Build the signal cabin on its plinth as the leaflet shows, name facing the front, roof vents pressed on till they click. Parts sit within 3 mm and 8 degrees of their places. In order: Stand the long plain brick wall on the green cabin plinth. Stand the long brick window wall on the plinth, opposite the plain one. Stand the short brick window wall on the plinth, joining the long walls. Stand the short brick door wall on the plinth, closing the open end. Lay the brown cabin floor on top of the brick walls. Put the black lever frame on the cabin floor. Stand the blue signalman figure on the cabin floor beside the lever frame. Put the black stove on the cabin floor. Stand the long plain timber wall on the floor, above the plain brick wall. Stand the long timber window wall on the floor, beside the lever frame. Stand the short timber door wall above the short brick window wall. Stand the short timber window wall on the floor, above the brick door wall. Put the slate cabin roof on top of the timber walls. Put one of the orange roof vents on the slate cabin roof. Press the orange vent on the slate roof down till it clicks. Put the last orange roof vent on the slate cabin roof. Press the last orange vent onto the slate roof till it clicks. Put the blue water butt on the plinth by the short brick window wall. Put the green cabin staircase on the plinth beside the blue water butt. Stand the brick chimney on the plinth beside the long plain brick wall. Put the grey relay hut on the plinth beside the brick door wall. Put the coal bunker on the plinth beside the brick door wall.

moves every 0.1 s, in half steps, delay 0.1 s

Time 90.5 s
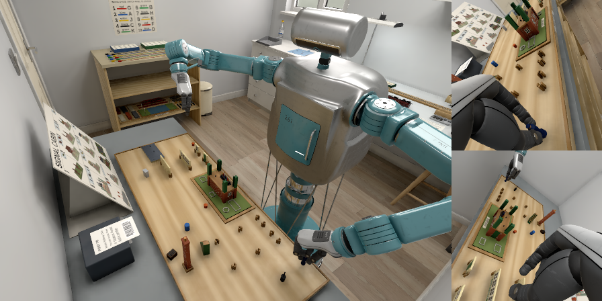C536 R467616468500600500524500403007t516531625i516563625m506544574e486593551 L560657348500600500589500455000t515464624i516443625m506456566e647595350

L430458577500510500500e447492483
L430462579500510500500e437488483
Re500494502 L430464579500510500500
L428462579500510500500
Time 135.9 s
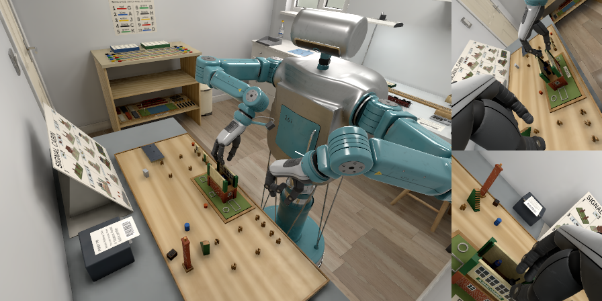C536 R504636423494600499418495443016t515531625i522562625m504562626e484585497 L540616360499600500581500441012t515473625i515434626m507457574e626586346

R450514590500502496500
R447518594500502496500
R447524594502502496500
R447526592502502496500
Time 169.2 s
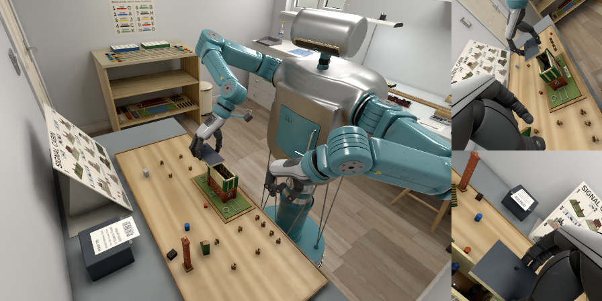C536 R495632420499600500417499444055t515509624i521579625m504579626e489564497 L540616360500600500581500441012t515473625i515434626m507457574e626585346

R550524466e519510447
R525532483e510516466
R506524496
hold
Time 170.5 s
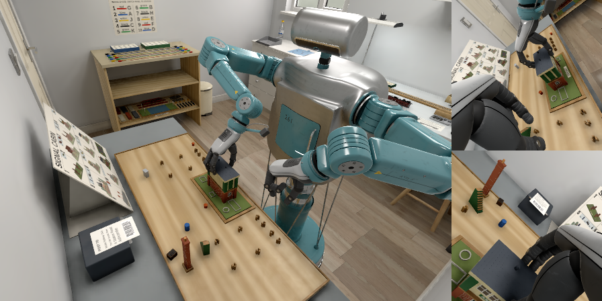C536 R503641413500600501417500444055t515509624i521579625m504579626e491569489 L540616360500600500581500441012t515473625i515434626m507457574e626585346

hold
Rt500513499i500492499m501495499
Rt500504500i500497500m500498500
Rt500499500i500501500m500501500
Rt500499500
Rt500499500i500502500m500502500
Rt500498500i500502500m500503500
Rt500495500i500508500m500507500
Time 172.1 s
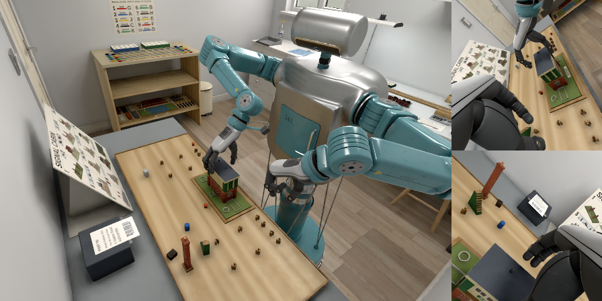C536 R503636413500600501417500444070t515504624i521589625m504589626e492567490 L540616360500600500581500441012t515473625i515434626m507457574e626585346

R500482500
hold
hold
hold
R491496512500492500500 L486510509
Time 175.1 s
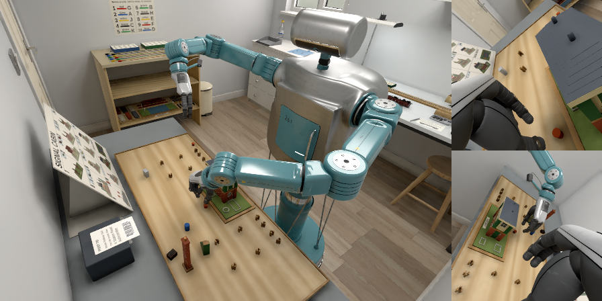C536 R467616468500600500524500403070t515504624i521589625m504589626e488578554 L488656393500600500576500434012t515473625i515434626m507457574e574600363

L512524509
L513536511
L511540511500502500500
L508540508
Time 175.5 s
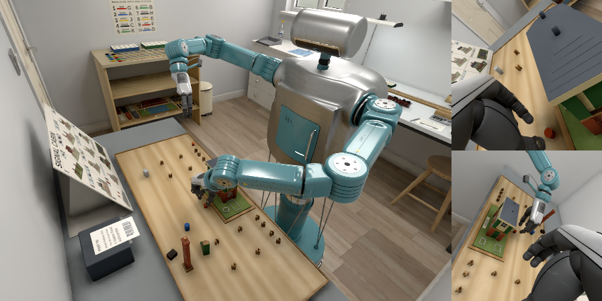C536 R467616468500600500524500403070t515504624i521589625m504589626e488578554 L490661395500600500576500434012t515473625i515434626m507457574e575604363

L504532504
L502518500
hold
L500500500
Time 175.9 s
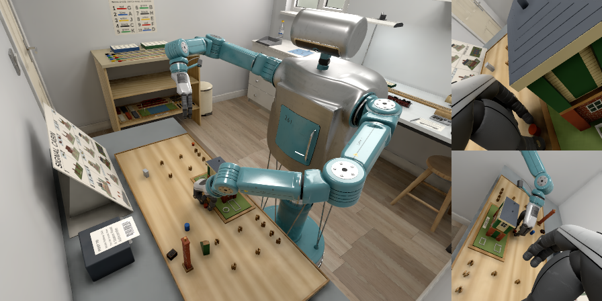C536 R467616468500600500524500403070t515504624i521589625m504589626e488578554 L491667396500600500575500434012t515473625i515434626m507457574e576606363

Lt500496500i500504500
Lt500494500i500506500
Lt500494500i500506500
Lt500494500i500507500
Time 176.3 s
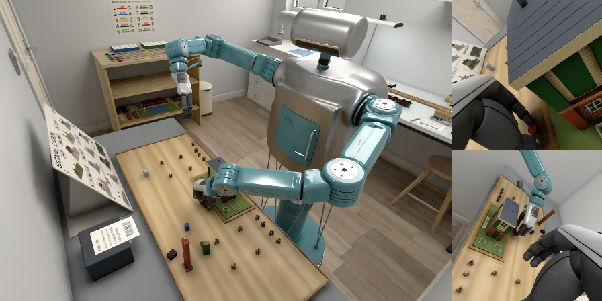C536 R467616468500600500524500403070t515504624i521589625m504589626e488578554 L491667396500600500575500434005t515468625i515439626m507457574e576606363

Lt500495500i501507500
Lt500499499i500504499
Lt501495498i501506497m500500499
Lt501491497i501509497m500500497
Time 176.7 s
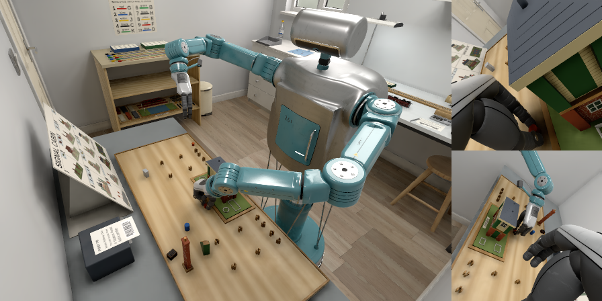C536 R467616468500600500524500403070t515504624i521589625m504589626e488578554 L491667396500600500575500434002t515467625i516443626m507457574e576606363

Lt502488496i502510496
Lm500500497
Lt501489497i502511496m500500497
Lm500500497
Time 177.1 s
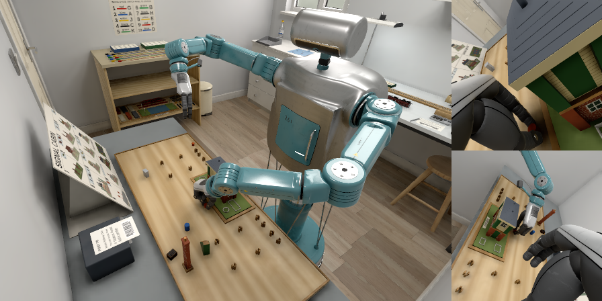C536 R467616468500600500524500403070t515504624i521589625m504589626e488578554 L491667396500600500575500434000t515465624i516443625m507456570e576606363

Lm500500497
hold
L500490500m500500497
L500472500
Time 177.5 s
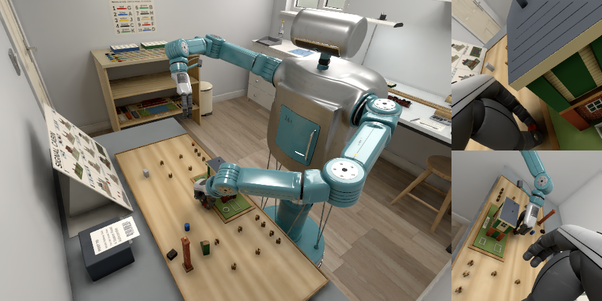C536 R467616468500600500524500403070t515504624i521589625m504589626e488578554 L491666396500600500575500434000t515465624i516443625m507456567e576606363

L500446500m500500497
L504420502e507452488
L510406508500498500500m500499498e509440486
L519400517500494500500
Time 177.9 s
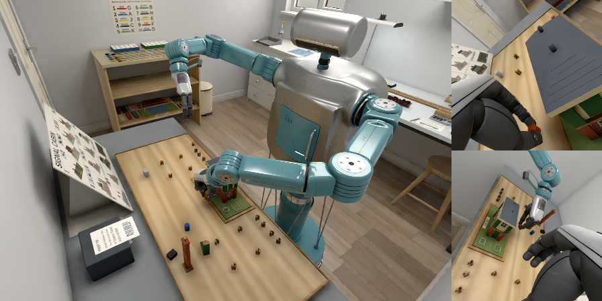C536 R467616468500600500524500403070t515504624i521589625m504589626e488578554 L491651396499600500575501434000t515465624i516443625m507456564e577597361

L531406528500486498500
L544414536500476498500
L550432543500470500500
L548450542500470500500
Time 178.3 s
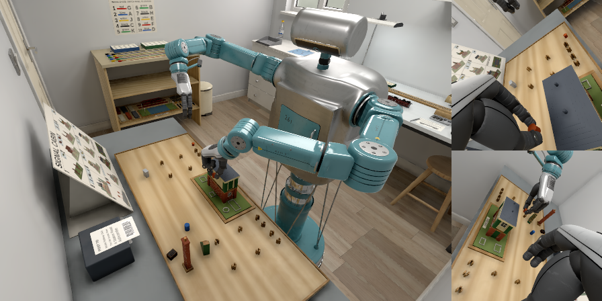C536 R467616468500600500524500403070t515504624i521589625m504589626e488578554 L500633403499600499584500446001t515465624i516443625m507455564e583585357

L540472534502476498500
L529498525502488498500e514482495
L517510517
hold
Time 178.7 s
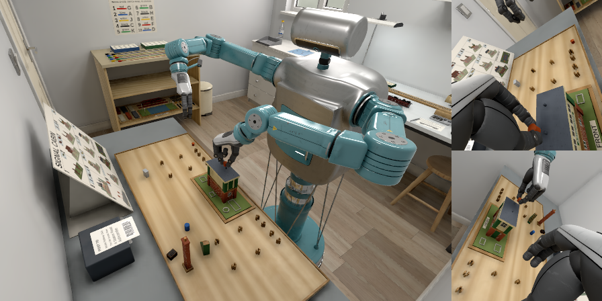C536 R467616468500600500524500403070t515504624i521589625m504589626e488578554 L506631409500600500590500456001t515465624i516443625m507455564e586580356

hold
hold
L502504498504500504500
L502508498506500506500
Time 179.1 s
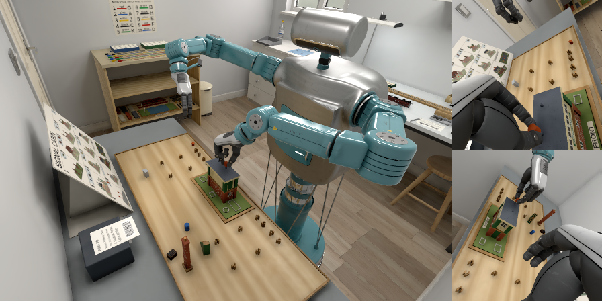C536 R467616468500600500524500403070t515504624i521589625m504589626e488578554 L506631409499600501590501456001t515465624i516443625m507455564e587581355

L502510496506500506500t502489497m500500499
L500510498504500506500
L500512500
L500512500
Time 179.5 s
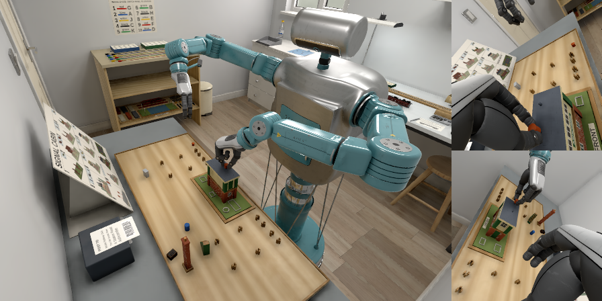C536 R467616468500600500524500403070t515504624i521589625m504589626e488578554 L506634409495600504590506456001t515464624i516443626m507455563e589583354

L500508500
hold
hold
Lt501495498i501505498
Lt500501500i500501500
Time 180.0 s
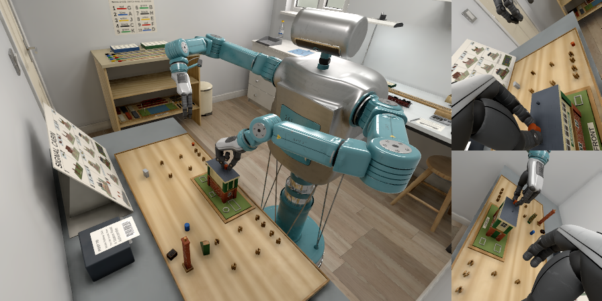C536 R467616468500600500524500403070t515504624i521589625m504589626e488578554 L507634409495600504590506456001t515465624i516443626m507455563e589584354

Li500499500
Lt500502500i500499500
Lt500502500i500498500
Lt500503500i499497500
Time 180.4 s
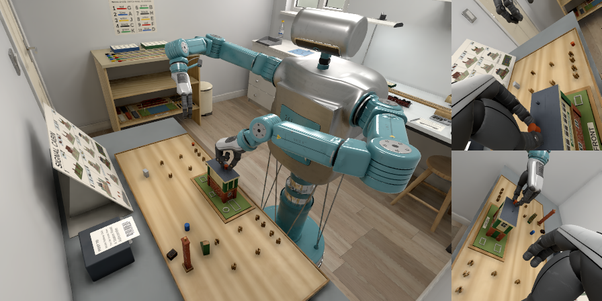C536 R467616468500600500524500403070t515504624i521589625m504589626e488578554 L507635409495600504590506456004t515467624i516441626m507455563e589584354

Lt500504500i499496500
Li499496500
Lt500501500
Li500498500
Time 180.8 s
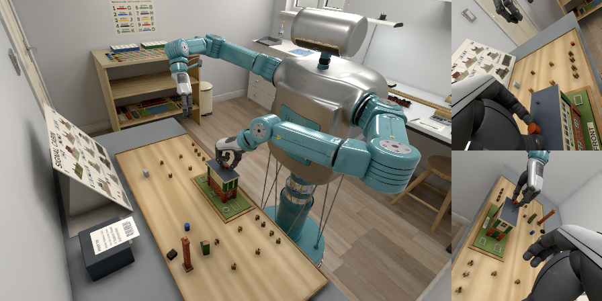C536 R467616468500600500524500403070t515504624i521589625m504589626e489578554 L507635409495600504590506456009t515470624i515437626m507455563e589584354

L500494500500500498500m500501505
L500484502498500496500i500501500m500501504
L498478502496500496500i500501500m500501508
L498482502494500494500
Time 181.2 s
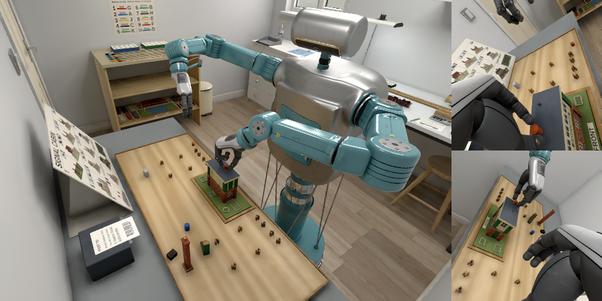C536 R467616468500600500524500403070t515504624i521589625m504589626e489578554 L506632409497600502590504456008t515470624i515436626m507457568e588582354

L498488502496500494500m499499504
L498494502498500496500m499500502
Lm500500502
Lm500500502
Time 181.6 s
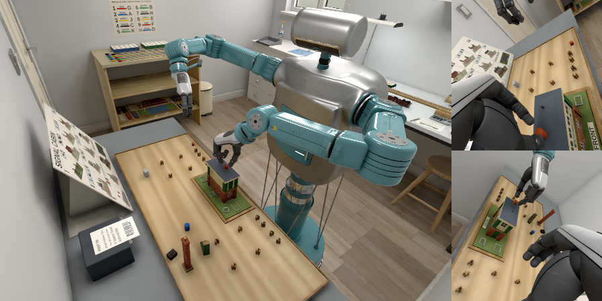C536 R467616468500600500524500403070t515504624i521589625m504589626e488578554 L506630409500600501590500456008t515470624i515437626m506457573e586581355

Lt500495500i500506500m500500502
hold
Li501506500
Lt500496500i501507500
Lt500496500i501506500
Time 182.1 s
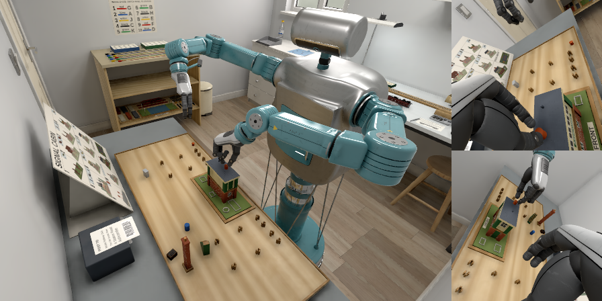C536 R467616468500600500524500403070t515504624i521589625m504589626e488578554 L506630409500600501590500456001t515465624i516443626m506457574e586581355

Lt500496500i501506499
L500504500t500496500
L500512500t500496500
L500518500
